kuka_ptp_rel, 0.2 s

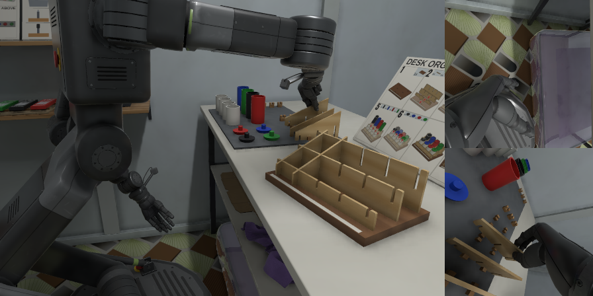R joints 86 24 -93 68 79 -32 -34, 681 -61 856, 49 -10 -86, 31 95 6, 0, tips 15 39 124, 24 54 125, 6 53 125, -9 40 59, -21 40 54. L joints -20 3 4 66 59 -22 49, 219 193 410, 46 -75 -48, -18 -61 77, 96, tips 15 12 123, 21 -106 124, 4 -106 125, -13 -107 122, -28 -104 102. Torso joints 247. Base. Camera -132 -796 1091, 48 81 -34, 86 -51 -1

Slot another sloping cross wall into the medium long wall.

R: PTP_REL {A1 0.09, A2 0.03, A3 0.14, A4 0.01, A5 0.09, A6 -0.19, A7 -0.10}
